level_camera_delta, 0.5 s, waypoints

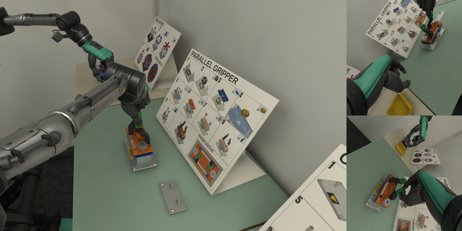R -94 370 541, 22 96 17, -31 -10 95, 1, tips 15 35 124, 16 59 125, 6 44 63, -10 42 57, -22 41 51. L -253 361 798, 1 100 0, -98 0 20, 12, tips 15 -28 124, 15 -66 125, 6 -44 74, -10 -40 66, -22 -39 60. Base. Camera 1342, 1 55 84, 100 -2 0

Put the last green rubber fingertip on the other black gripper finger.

R500511500500500500499t502515495i503486495m500500501r500500500l501499501 L500500500500500500499t500500500i500499500m500500500r500500500l501500499 B500500500
